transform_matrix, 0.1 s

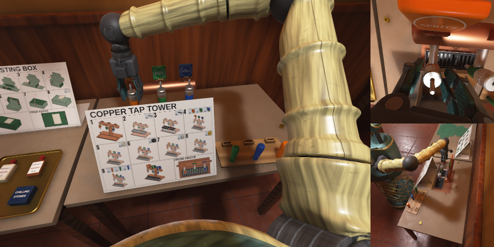R 725 -65 945, 0 0 -100, -44 -90 0, 50. Base. Camera 125 -33 1322, 66 -29 -69, -40 -92 0
matrix: 0.898 -0.440 0.002 0.725 -0.440 -0.898 0.001 -0.065 0.001 -0.002 -1.000 0.945; gripper: 0.050
base: 0.000 0.000 0.000

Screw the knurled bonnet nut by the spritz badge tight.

matrix: 0.901 -0.435 0.001 0.724 -0.435 -0.901 0.002 -0.065 0.000 -0.003 -1.000 0.944
